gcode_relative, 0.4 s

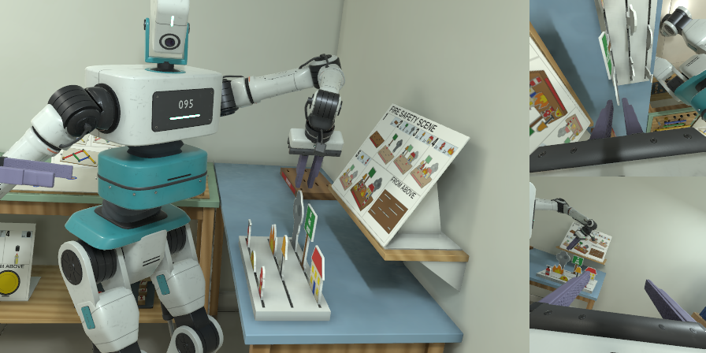R 276 -421 345, 70 71 -7, 71 -68 21, 128. L 375 225 232, -33 33 -88, -70 -71 0, 22. Base. Camera 1070 -884 639, -57 77 -29, 78 62 9

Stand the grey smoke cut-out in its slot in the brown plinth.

T2 G91 G1 X-8.2 Y10.3 Z-54.8 A-0.2 B0.0 C0.2 S21.5
